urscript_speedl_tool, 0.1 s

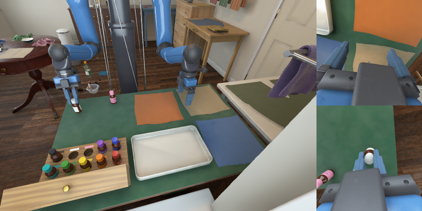R -402 474 545, 8 94 -33, -97 0 -24, 21. L 146 458 580, 0 100 0, -25 0 97, 94. Base. Camera 569, 2 67 74, 100 -3 0

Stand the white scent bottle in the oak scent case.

speedl(in_tool([0.128, -0.005, -0.091, 0.00, 0.00, 0.00]), a=5) # right
rq_move(255) # right
speedl(in_tool([0.000, 0.000, 0.000, 0.00, 0.00, 0.00]), a=5) # left
rq_move(0) # left
set_base([0.000, 0.000, 0.00])
